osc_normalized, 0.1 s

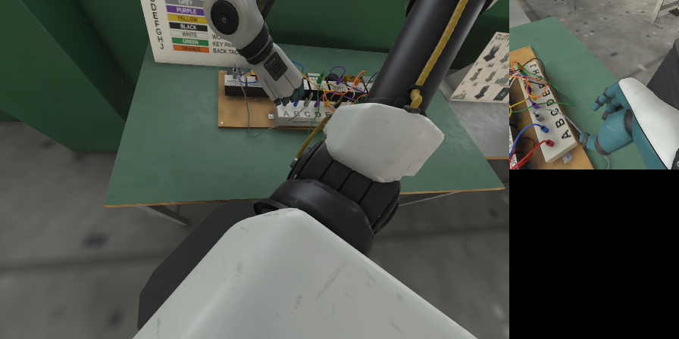R 250 -420 215, 3 -57 -82, -99 10 -11, 25, tips 15 19 124, 15 75 126, 6 43 74, -10 40 66, -21 39 60. Base. Head -50 60. Camera 108 -56 524, 18 -38 -91, -76 -64 12

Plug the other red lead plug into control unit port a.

[-0.062, 0.054, 0.045, 0.000, 0.000, 0.000, 0.48, 0.000, 0.000, 0.000, 0.000, 0.000, 0.000, 0.000, 0.000, 0.000, 0.000, 0.000, 0.000, 0.000, 0.000, 0.000, 0.000, 0.000, 0.000, 0.000, 0.000]
